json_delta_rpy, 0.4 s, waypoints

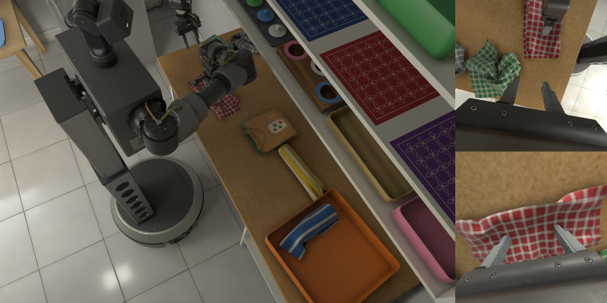R 453 44 857, 3 1 -100, -7 100 0, 90. L 475 248 992, 3 -28 -96, -100 8 -5, 45. Base. Camera -63 -752 2175, 27 35 -90, 82 -57 2

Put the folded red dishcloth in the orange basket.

{"right": {"position": {"x": 0.5, "y": 0.2, "z": -4.8}}, "left": {"position": {"x": 0.2, "y": -0.6, "z": -0.5}, "rotation": {"roll": -0.6, "pitch": 0.1, "yaw": 0.0}}}
